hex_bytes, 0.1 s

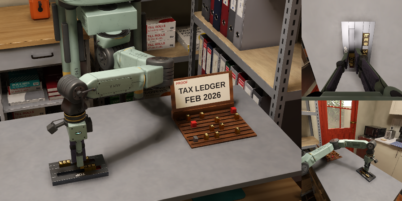R -221 933 1215, 1 100 -3, -28 4 96, 16. Base. Camera 998, 0 51 86, 100 0 0

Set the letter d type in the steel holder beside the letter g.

7FA804818827805802E53800800800
